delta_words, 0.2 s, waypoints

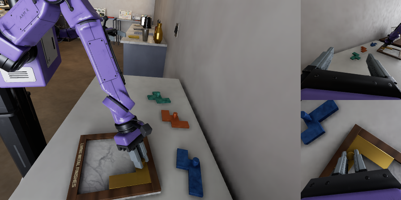R 9 439 339, 38 89 -25, -55 0 -83, 21. L -193 194 1112, 81 7 -59, -59 15 -79, 94. Base. Camera 482, 5 51 86, 100 -9 0

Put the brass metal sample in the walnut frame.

R right 0 tipaway 0 open 17 L right 0 B500500500
